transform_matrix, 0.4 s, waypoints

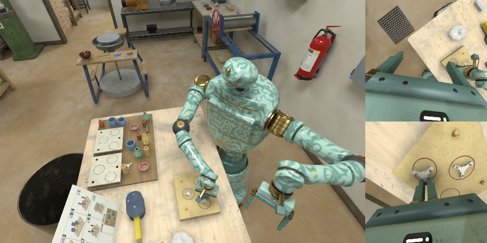R 470 121 816, -1 1 -100, 40 -92 -1, 8. L 481 376 1085, 35 3 -94, 10 -100 1, 110. Base. Camera 844 343 1828, -49 -50 -72, -69 72 -3
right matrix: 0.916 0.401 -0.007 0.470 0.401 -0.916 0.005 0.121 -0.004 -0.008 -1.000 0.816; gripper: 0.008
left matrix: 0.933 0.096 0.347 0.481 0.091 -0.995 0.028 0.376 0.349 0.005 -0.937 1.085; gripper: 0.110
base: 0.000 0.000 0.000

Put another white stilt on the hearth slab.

right matrix: 0.916 0.401 -0.004 0.469 0.401 -0.916 -0.002 0.119 -0.004 0.001 -1.000 0.799; gripper: 0.000
left matrix: 0.933 0.096 0.348 0.481 0.091 -0.995 0.029 0.376 0.349 0.005 -0.937 1.085
